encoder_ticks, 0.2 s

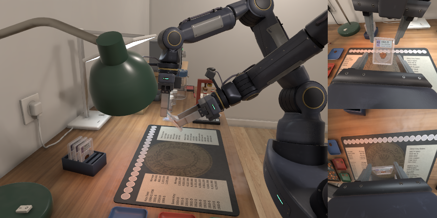R joints -8 32 10 85 -17 65 22, 509 -110 158, 3 16 -99, 4 -99 -16, 63. L joints -87 58 -37 107 -70 35 115, 453 -106 135, 86 11 -51, 3 -99 -16, 84. Torso joints 400. Camera 430 592 415, 11 -94 -33, -99 -13 3
1957,2407,2157,3021,1851,2793,2293,63,1061,2705,1622,3261,1254,2447,3358,84,400

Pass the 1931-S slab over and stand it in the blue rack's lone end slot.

1951,2414,2156,3005,1848,2799,2296,56,1035,2626,1617,3306,1267,2475,3311,84,400
